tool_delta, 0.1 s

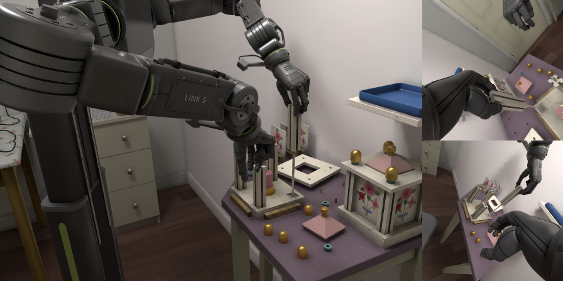R 56 335 656, 0 100 0, 48 0 88, 33, tips 13 16 105, 20 62 105, 5 62 105, -8 34 56, -17 33 50. L 189 283 874, 22 97 8, -41 2 91, 18, tips 13 -24 104, 20 -54 105, 5 -55 105, -8 -35 47, -18 -35 43. Base. Camera 555, -2 37 93, 100 6 0

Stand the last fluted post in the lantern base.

R500500500500500500499t500500500i500500500m500500500r500500500l500500500 L500500500500500500485t502479492i498512496m500509496r500500500l500501501 B500500500
